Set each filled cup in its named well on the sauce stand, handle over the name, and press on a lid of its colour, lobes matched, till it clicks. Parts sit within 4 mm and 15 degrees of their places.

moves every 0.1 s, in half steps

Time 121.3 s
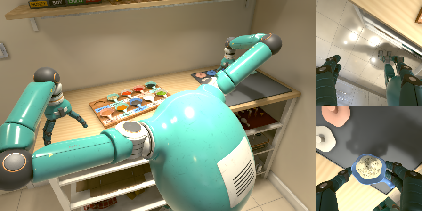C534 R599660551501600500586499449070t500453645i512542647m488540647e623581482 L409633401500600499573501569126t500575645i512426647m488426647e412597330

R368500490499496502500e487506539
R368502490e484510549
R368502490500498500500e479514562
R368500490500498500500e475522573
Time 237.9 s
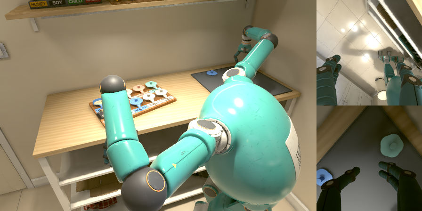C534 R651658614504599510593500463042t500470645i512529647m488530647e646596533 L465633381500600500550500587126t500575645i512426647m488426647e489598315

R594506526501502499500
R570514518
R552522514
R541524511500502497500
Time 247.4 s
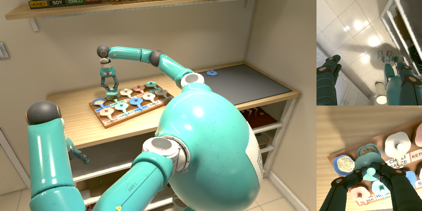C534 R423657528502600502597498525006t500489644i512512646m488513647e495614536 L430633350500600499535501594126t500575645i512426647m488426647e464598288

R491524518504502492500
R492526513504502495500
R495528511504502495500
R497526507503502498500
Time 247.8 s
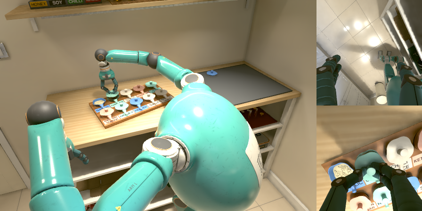C534 R422663531507600505597492523006t500489644i512512646m488513647e492616534 L430633350500600499535501594126t500575645i512426647m488426647e464598288

R498522504
R501516502
R500512500
R500510500
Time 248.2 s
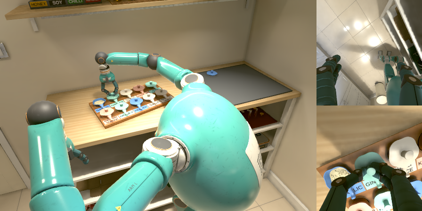C534 R421667532507600505597492523006t500489644i512512646m488513647e492618535 L430633350500600499535501594126t500575645i512426647m488426647e464598288

R500512500
R500512500
R500516500
R500520500
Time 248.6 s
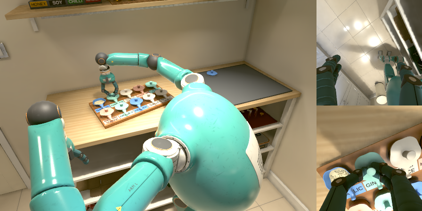C534 R421668532506600505597493523006t500489644i512512646m488513646e492618535 L430633350500600499535501594126t500575645i512426647m488426647e464598288

R500522500
R501522502t500510496m500485493
Rt500512495i500490496m500488496
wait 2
R501518502t500506498i500495498m500494498
R501514502t500499500i500499500m500499500
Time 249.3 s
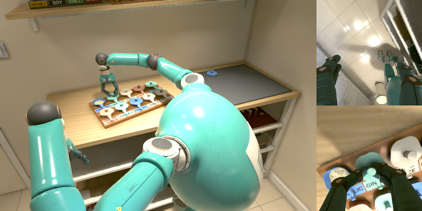C534 R421668532506600505597493523006t500490644i512512646m488514646e492618535 L430633350500600499535501594126t500575645i512426647m488426647e464598288

R500510500t500498500i500501500m500501500
R500506500t500497500i500502500m500502500
R500500500t500496501i500504500m500504500
R500494500t500492501i500507500m500506500
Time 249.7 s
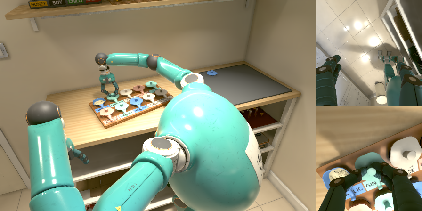C534 R421668532507600505597492523012t500487644i512515646m488516646e492618535 L430633350500600499535501594126t500575645i512426647m488426647e464598288

Rt500490502i500508500m500507500
R500496500i500505500m500504500
Rt500496501m500501500
hold
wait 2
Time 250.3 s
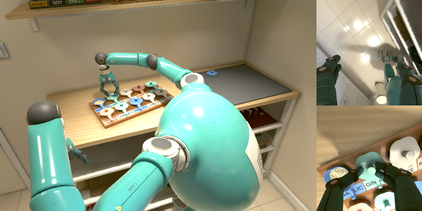C534 R421667532507600505597492523025t500478645i512521646m488521646e492618534 L430633350500600499535501594126t500575645i512426647m488426647e464598288

R503500501
hold
hold
hold
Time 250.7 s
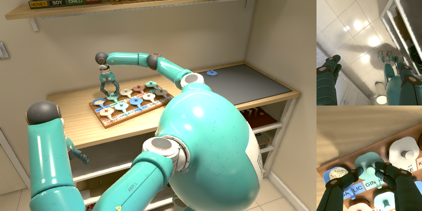C534 R422667532507600505597492523025t500478645i512521646m488521646e492618535 L430633350500600499535501594126t500575645i512426647m488426647e464598288

R500482500t500491500i500508500m500509500
R504464502
R522452511500502500500t500493500
R546454521500504500500
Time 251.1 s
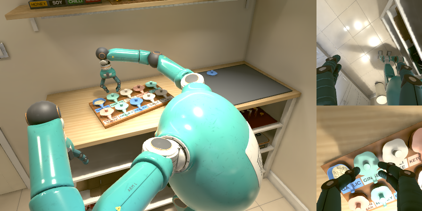C534 R425659534507600505597492522041t500470645i512528646m488529646e494615535 L430633350500600499535501594126t500575645i512426647m488426647e464598288

R578472536500506500500m500501500
R602492549503508501500
R614500555503510501500
R615500554500510500500
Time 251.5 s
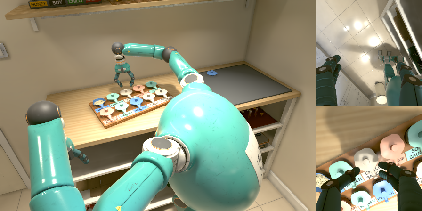C534 R447657544506600506599493516042t500470645i512529646m488529646e514612544 L430633350500600499535500594126t500575645i512426647m488426647e464598288

R615500554500510500500
R616500556503512501500
R616500556503512501500
R615500554503512501500
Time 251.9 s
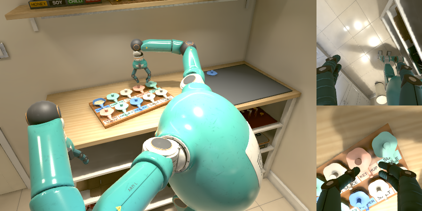C534 R472657556506600507600493507042t500470645i512529646m488529646e540606547 L430633350500600500535500594126t500575645i512426647m488426647e464598288

R614500555503512501500
R614500555503514501500
R614498555503514501500
R614498555504514502500e583464458
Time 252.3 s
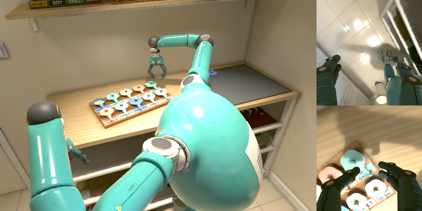C534 R497657569506599509600494497042t500470645i512529646m488529646e562595539 L430633350500600500535500594126t500575645i512426647m488426647e464598288

R614500555502514503500e574472456
R614502555502514503500e564476456
R616500556503514501500e554478458
R616498556504514499500e546484461
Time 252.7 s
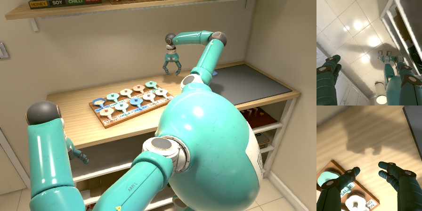C534 R522657581506599510599496486042t500470645i512529646m488529646e577590530 L430632350500600500535500594126t500575645i512426647m488426647e464598288

R615500557504514499500
R615500557504512502500
R615500557504512502500
R614500555504514502500
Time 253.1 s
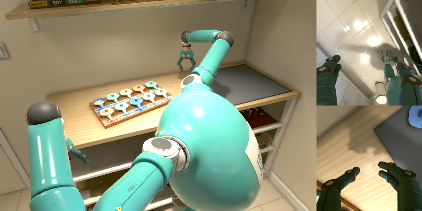C534 R547657593505599512597497477042t500470645i512529646m488529646e584588523 L430633350500600500535500594126t500575645i512426647m488426647e464598288

R615500557503514501500e515512494
R614500555503512501500e511518502
R614502555504510499500
R614502555504510499500
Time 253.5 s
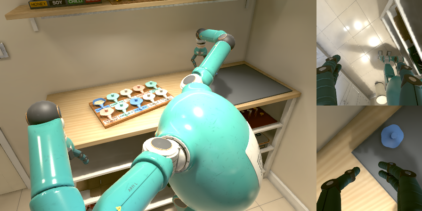C534 R573657605506599513595499468042t500470645i512529646m488529646e586591524 L430633350500600500535500594126t500575645i512426647m488426647e464598288

R612502554503510501500
R606506551503508501500
R587518545503506501500
R564530533502506499500
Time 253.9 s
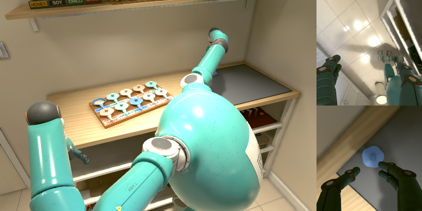C534 R593660615505599513593500463042t500470645i512529646m488529646e581599532 L430633350500600500535500594126t500575645i512426647m488426647e464598288

R538532520503504498500
R516528509
R506516501502502499500
R501506502
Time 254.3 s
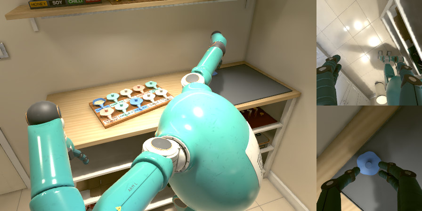C534 R597664617506599515592500462042t500470645i512529646m488529646e579604535 L430633350500600499535501594126t500575645i512426647m488426647e464598288

hold
hold
hold
R498510501t500504500i500497500m500496500
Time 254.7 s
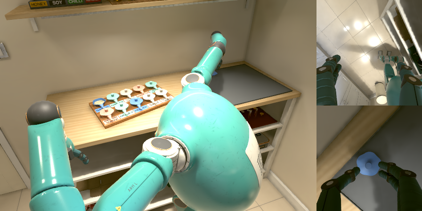C534 R597665617506599515592500461042t500470645i512529646m488529646e579604535 L430633350500600499535501594126t500575645i512426647m488426647e464598288

R498522504t500505500i500496500m500495500
R496532505498500501500t500505500i500496500
R499534503t500505500i500496500m500495500
R499530503t500505500i500496500m500495500
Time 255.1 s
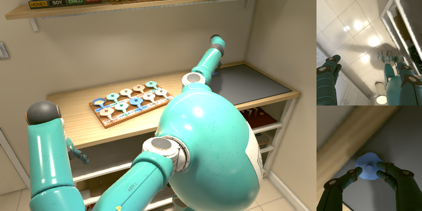C534 R596670618506599514592500461032t500475645i512525646m488524646e577608536 L430633350500600499535501594126t500575645i512426647m488426647e464598288

R500522500t500505500i500496500
R500512500t500505500i500496500m500495500
Rt500505500i500496500m500496500
Rt500505500i500496500m500496500
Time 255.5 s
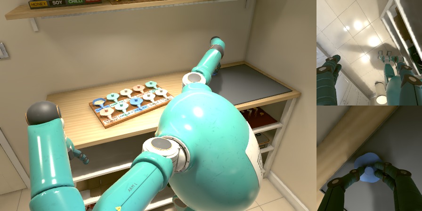C534 R596673618506599514592500461020t500482646i512520646m488519646e577609537 L430633350500600499535501594126t500575645i512426647m488426647e464598288

Rt500499500i500496500m500496500
Rt500498500i500496500m500496500
Ri500496500m500496500
Ri500496500m500496500
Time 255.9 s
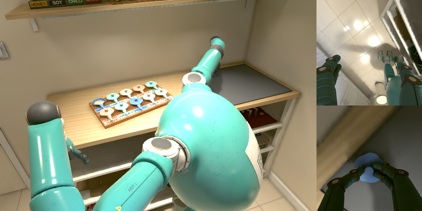C534 R596673618506599514592500461017t500481646i512515646m488514646e577609537 L430633350500600499535501594126t500575645i512426647m488426647e464598288

Ri500496500m500496500
Ri500496500m500496500
Ri500496500m500496500
R500496500i500496500m500496500
R500480500i500496500m500495500
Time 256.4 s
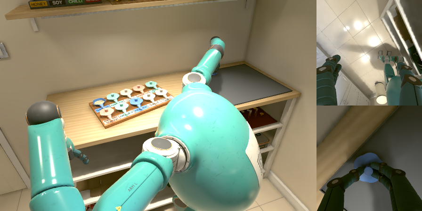C534 R596673618506599514592500461013t500480646i512511646m488510647e577609536 L430633350500600499535501594126t500575645i512426647m488426647e464598288

R499458498i500496500m500501500
R489434495i500495500m500501500
R476422487500498500500t500503499i500499499m500497499
R453440474t500509497i500495497m500492497e532450466
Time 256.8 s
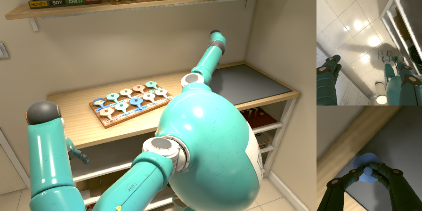C534 R594661617506599514592500462012t500479646i512508647m488510647e578602534 L430633350500600499535501594126t500575645i512426647m488426647e464598288

R432466464498496501500t500515494i500491495m500488495e538456457
R416480459498494501500t500513495m500490496e530460460
R400490450497492499500t500513495i500491496m500489496e523464462
R386498440497492499500i500491496m500488495e517468469
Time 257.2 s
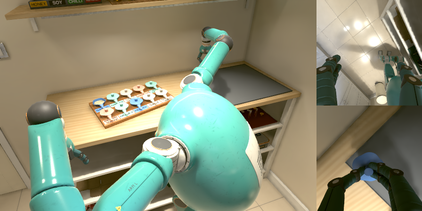C534 R576656608506599514594499466007t500483644i512507645m488508646e585592525 L430633350500600499535501594126t500575645i512426647m488426647e464598288

R381500436497492502500e509474477
R380500435495490503500e501480487
R381502436494490502500e493488497
R379502438496490501500e487492506
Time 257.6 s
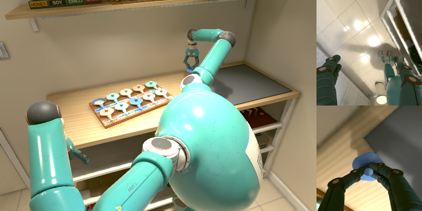C534 R551655594505599512596499472006t500483644i512506645m488507646e586587522 L430633350500600499535501594126t500575645i512426647m488426647e464598288

R379502438496490501500e481498515
R382500438496490501500
R382500438496488501500
R382500438496488501500
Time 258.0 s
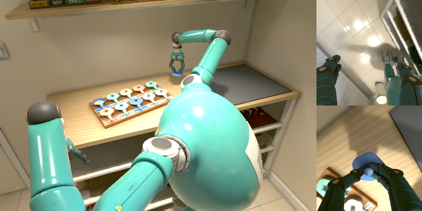C534 R525656580504599511598498480006t500483644i512506645m488507646e580587526 L430633350500600499535501594126t500575645i512426647m488426647e464598288

R379500438496488501500
R382500438496488501500e447530546
R383500440496488501500
R382500438496488501500
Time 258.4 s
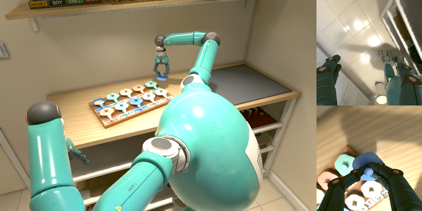C534 R498655566503600508599498489006t500483644i512506645m488507646e568593536 L430633350500600499535501594126t500575645i512426647m488426647e464598288

R382500438496490501500
R382502438496490501500
R383502440497488502500
R383500440497488502500e386548525
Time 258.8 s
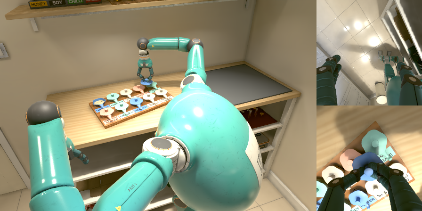C534 R473656553501600506600499497006t500483644i512506645m488507646e547603546 L430633350500600499535501594126t500575645i512426647m488426647e464598288

R382500438496490501500e380542512
R379500438497490499500i500492497m500487494
R380502439497488499500
R382500438498490501500
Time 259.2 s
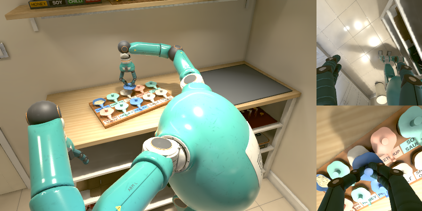C534 R447655539501600503600499505006t500483644i512506645m488507646e519612546 L430633350500600499535501594126t500575645i512426647m488426647e464598288

R382500438498490501500
R382500438497490502500
R385500439497492502500
R390502442499494503500
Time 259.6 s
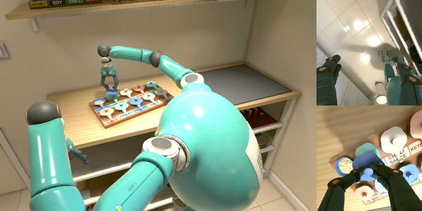C534 R421655526501600501599499511006t500483644i512506645m488507646e493615535 L430633350500600499535501594126t500575645i512426647m488426647e464598288

R405504451499494503500
R424506460
R450514476499498503500
R473520489501498502500
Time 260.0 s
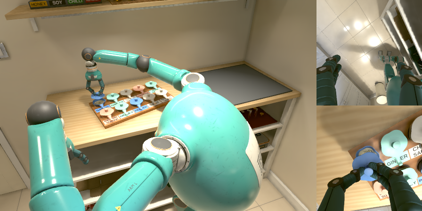C534 R404657517500600501599500514006t500483644i512506645m488507646e478615522 L430633350500600499535501594126t500575645i512426647m488426647e464597288

R491514497
hold
hold
hold
